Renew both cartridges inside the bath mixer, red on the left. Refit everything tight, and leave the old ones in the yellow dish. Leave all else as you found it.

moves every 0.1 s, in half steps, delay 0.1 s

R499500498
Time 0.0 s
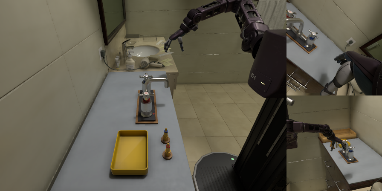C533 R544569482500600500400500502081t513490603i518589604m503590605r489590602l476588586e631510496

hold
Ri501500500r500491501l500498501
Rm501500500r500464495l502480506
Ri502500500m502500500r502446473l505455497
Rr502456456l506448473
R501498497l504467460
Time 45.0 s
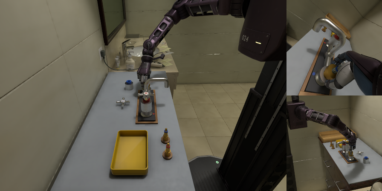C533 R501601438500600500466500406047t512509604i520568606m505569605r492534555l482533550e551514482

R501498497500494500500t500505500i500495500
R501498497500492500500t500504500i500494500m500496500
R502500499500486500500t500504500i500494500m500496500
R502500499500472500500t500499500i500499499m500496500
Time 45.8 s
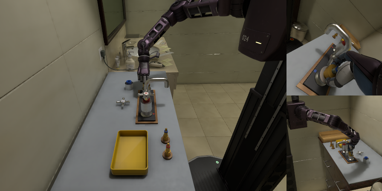C533 R501601438500600500507500400034t513515605i520562605m505563605r492534555l482533549e546517477

R501498497500384500500t501521495i499487497m500489497l501500498
R501498497502382499500r500500498l501500498
R502500496502382499500r500500498l500500498e438488416
R502498496503382501500t500522494r500500498l500500498e438460411
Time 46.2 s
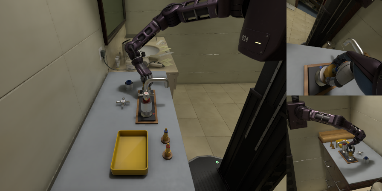C533 R501601438500600499575500434032t513516605i521561605m505562605r492534552l483533547e534521464

R501498497501384502500e446456416
R501498497503384501500m500491497r500500498l500501498
R503498498502384499500
R503498498502384499500
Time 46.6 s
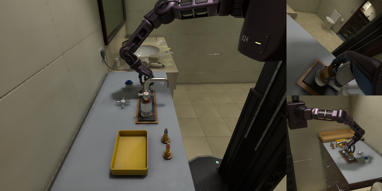C533 R501601438500600500600500507032t514516605i521560605m505561605r492534550l482533545e524514449

R502498496500382500500t499522494r500501498l500501499e488462472
R503498498501382502500
R503498498501382502500
R503498498500384500500
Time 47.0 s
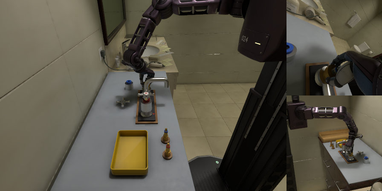C533 R501601438500600500566500575032t514516605i521560605m506561605r492534548l482535543e522507444

R503498498500384500500r499501499
R503498498500382500500
R505498497498382501500
R505498497498382501500
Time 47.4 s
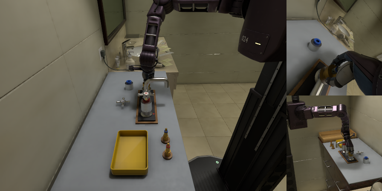C533 R501601438500600501493499600032t513516604i521560605m506561605r491535547l482535543e524504448

R505498497498382501500
R505498497498384501500e567520600
R505498497497384499500
R507500496497386499500
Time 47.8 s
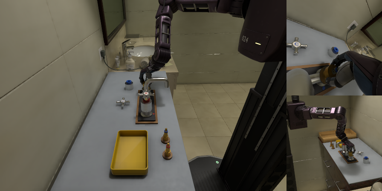C533 R501601438500600500424500565032t513516604i521560605m506561605r491535547l482535543e533506464

R505500497498400501500
R504498500498420501500e613564588
R504496502498432501500e594550564
R504498502498428501500e564522538
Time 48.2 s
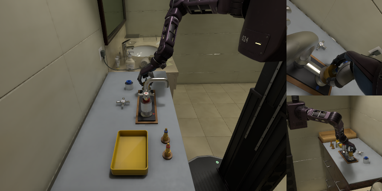C533 R501601438501600500401501510032t512516604i521560605m505562605r491535547l482535543e549512481

R504500500500414500500
R504498500498412501500e503472505
R503498501497440502500
hold
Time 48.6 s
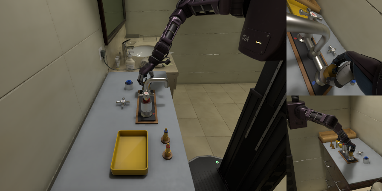C533 R501601438501600501412501453032t513517604i521561605m506562605r491535547l482535543e556513485

R502498499
hold
Rt500520495r500501500
Rt500510498i499494499m500495499
R502498499500504500500t500499500i500501500m500501500r500499500
R502498499499512498500t500498500i500502500m500502500r500499500e517516508
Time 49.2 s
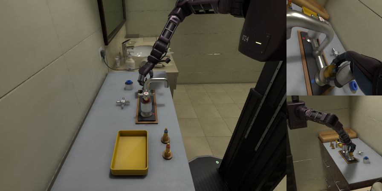C533 R501601438500600500418500443033t513516604i521561605m506562605r491536547l482535543e555511485

R503498498499524498500t500496500i500504500m500504500
R505500497499550498500t499494500i499507500m500507500r500500501l500500501
R503500498500584500500t499495500i499507500r500499503l500499503
R501498497501608502500t499497500i499504500m499503500l501498504
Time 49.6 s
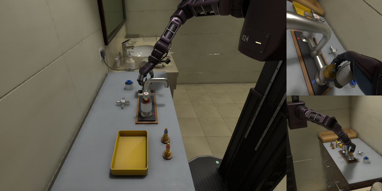C533 R501601438501600500409501458041t513512604i521566606m506567605r491535547l482535543e559516486

R498496497499616503500i499500500m499500500r500499505l500499504
R499496494499608503500t500501500r500500504
R500498496501596502500t500501500m500499500l500500502e450528461
R501502494500586500500r500500502e434504451
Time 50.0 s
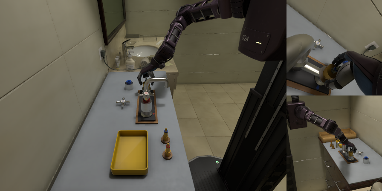C533 R501601438500600499405500530047t513509604i520569606m505569605r491534553l482533548e555524482

R503502493500576500500r500500502l500500501e412462437
R500498496502568499500l500500501e405430430
R498496501503564498500e415428428
R499496503503566498500e433446431
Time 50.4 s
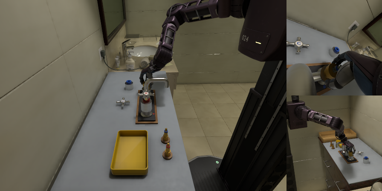C533 R501601438500600499433501574046t513510604i520569606m505569605r492534555l482533549e540519472

R501496502502582499500l501500501e442462425
R501496502502602499500e449470426
R500498500502614499500e458482429
R501498497502618499500e469490442
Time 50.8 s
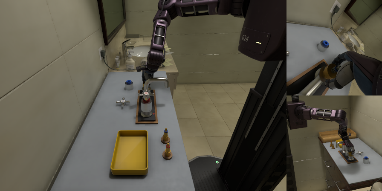C533 R501601438500600500481500598046t513510604i520569606m505569605r491534555l482533550e529511458

R501498497500616500500e479494454
R502498499500616500500e487506471
R500494500500618500500e490504476
R502500499500616500500e494514487
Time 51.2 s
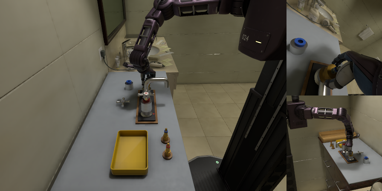C533 R501601438500600500556500583046t513510604i520569606m505569605r492534555l482533550e524510448

R498496497500614500500e502512499
R502498499500614500500
R502498499498616501500e517516534
R502498499498616501500
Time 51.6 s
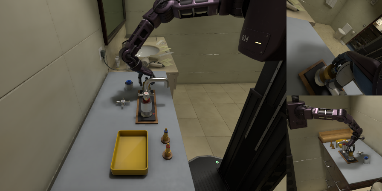C533 R501601438500600501598500518046t513510604i520569606m505569605r492534555l482533550e524513448

R503498498500614500500
R503498498500614500500e544510574
R503500498500614500500e561512587
R503498501498616501500e571510592
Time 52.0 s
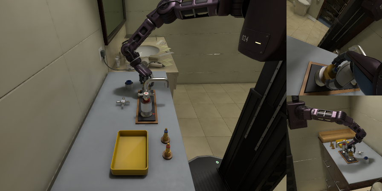C533 R501601438500600501582500443046t513510604i520569606m505569605r492534555l482533550e529515459

R503496501499616503500
R503498498499616503500e577492579
R502498496499616503500
R502496496499608503500e571492557
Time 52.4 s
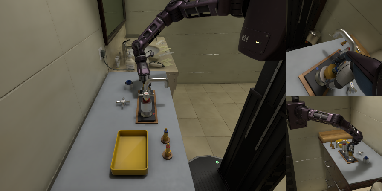C533 R501601439501600501527501404046t513510604i520569606m505569605r492534555l482533550e543515475

R502494496498570501500
R502496496498530501500
R500498496499506503500
hold
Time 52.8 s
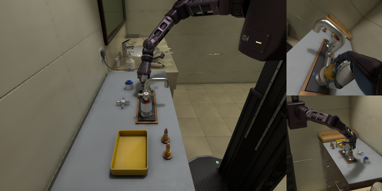C533 R501601439501600500466500406046t513510604i520569606m505569605r492534555l482533550e552514482

hold
hold
R503498498500498500500t500505500i500495500m500495500
R503500498500496500500
R502500499500494500500t500505500i500495500m500495500
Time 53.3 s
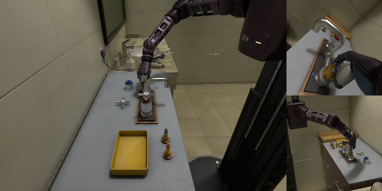C533 R501601438500600500466500406044t513511604i520568606m505568605r492534555l482533550e552514482

R501500497500492500500t500504500i500494500m500495500
R501498497500484500500t500504500i500494500m500495500
R502498499500470500500i500497499m500498499
R502500499503440501500t501512498i499495498m500496498r500500498l500500498
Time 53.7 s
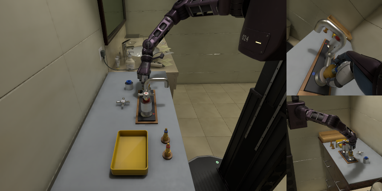C533 R501601438500600500472500404035t513514605i520562606m505563606r492534555l482533550e551515482

R502500499503408501500t501520495i499491497m500492497
R502500499500390500500t501521495i499489498m500491497r500500497
R502498496499384498500t501521495i499488498m500490498l501500498
R502498496500382500500t501520495i499487498m500489497r500500498
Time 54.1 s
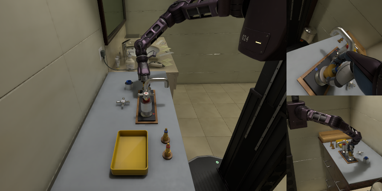C533 R501601438499600500526500403033t513517604i520562605m505562605r492534553l482533548e544518475

R502498496502382499500r500500498l501500498e438506423
R504500495502384499500m500491497r500500498l500500498e436482415
R502500496503384501500e437458410
R502498499503384501500i499490498r500500498l500500498e448456417
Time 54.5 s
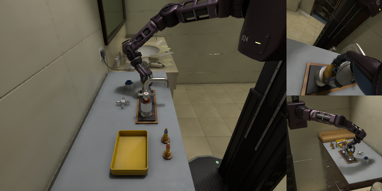C533 R501601438500600499587500450033t514515605i520561605m505560605r492534551l483533546e531519460

R502498499503384501500
R502498499502384499500t499522494r500501498l500501498
R502498499500382500500e482468464
R502498499500382500500
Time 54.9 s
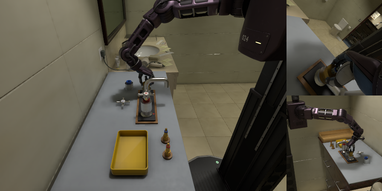C533 R501601438500600500597500526033t514516605i520561606m505561605r492534549l482533544e524512448

R503498498501384502500
R503498498501384502500i499489497r500501499l500501499
R503498498500382500500e506482517
R503498498500382500500e514492538
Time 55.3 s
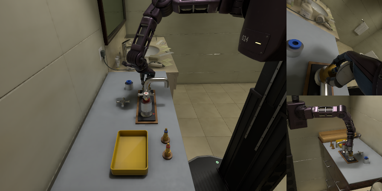C533 R501601438500600500558500581033t513516604i520561606m505561605r492535548l482534543e522505444

R503498498498384501500e522496550
R503498498498384501500
R503498498498384501500
R503498498498384501500
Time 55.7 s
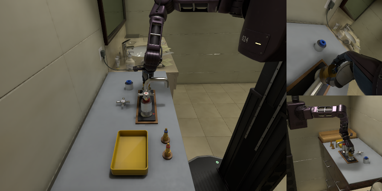C533 R501601438500600501473500596033t513516604i520561605m505561605r492535547l482535542e525504452

R505498497498382501500
R505498497498382501500
R507500496497384499500
R505500497498400501500
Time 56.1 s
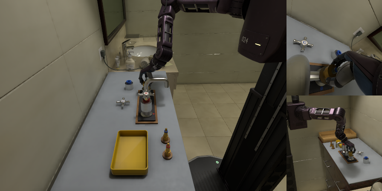C533 R501601438501600501413500549033t513516604i520561605m505561605r492535547l482535542e536506469

R503498498498414501500e613558588
R504498500498422501500e597552565
R506498501497416499500e564518538
R505500497497404499500
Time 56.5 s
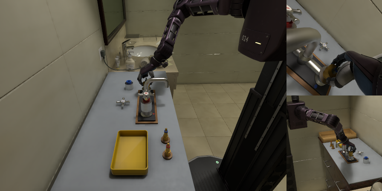C533 R501601438501600501400501490033t513517604i521562605m505562605r492535547l482535542e554514484

R503498498497420502500
R502496499497458502500e494480499
hold
hold
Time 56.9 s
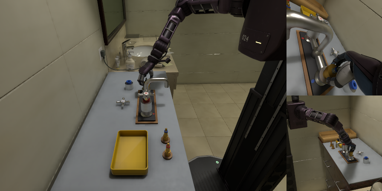C533 R501601438500600501417500444033t512517604i521562605m505562605r492535547l482535542e555511485

hold
R502498499500502500500t501514497i498491498m500493498r500501500
R503498498500506500500t500504500i500497500m500498500r500501500
R502498496500516500500t500499500i500501500m500501500r500499500
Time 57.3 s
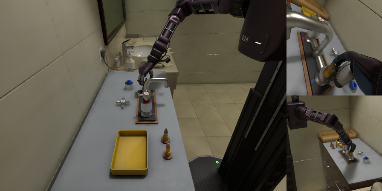C533 R501601438500600500417500444033t513517604i520562605m505562605r492536547l482535542e556511485

R503500498500532500500t500497500i500503500m500503500r500499500e525534510
R503500498500564500500t501495500i500506500m500505500
R502498499500594500500t501494500i500506500m500507500r500500502l500499501
R499496498501612502500t500496500m500506500r500499505l500498504
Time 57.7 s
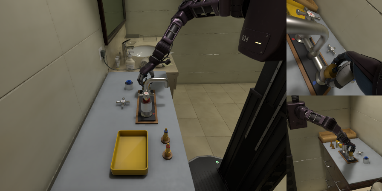C533 R502601438501600500404501472042t513512604i521567605m505567605r492535547l482535542e559517486

R498498497501614502500i499501500m500501500
R500500496501606502500l501499505e450532461
R501500497501596502500r500500502e442518456
R501500494500584500500l500500503e421480445
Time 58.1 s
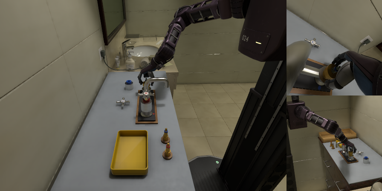C533 R501600438500600499410500544047t512509604i520569605m505569605r492534552l482533547e554524482

R501500494502574499500t500501500r500500502e406446431
R499498498502566499500e411430428
R498496501503564498500r500500502e425436429
R499496503502576499500e436448427
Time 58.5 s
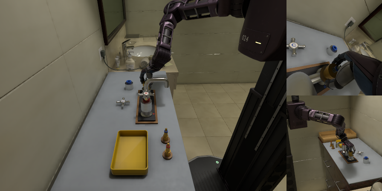C533 R501601438500600499441501581046t512510604i520569605m505569605r492534554l482533550e538517470

R501496502502596499500e443464420
R500496500502610499500e454478425
R501496497502616499500e465486437
R502500499502618499500e474498450
